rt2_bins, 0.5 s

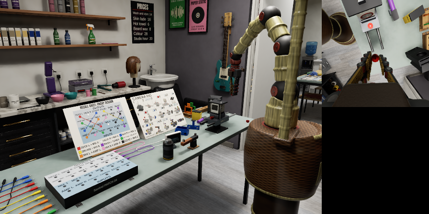R 451 -347 251, 1 -1 -100, 93 -36 1, 23. Base. Camera -240 1340 629, 61 -74 -27, -77 -64 -1

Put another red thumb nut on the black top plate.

0 125 218 148 128 128 119 232 128 128 128
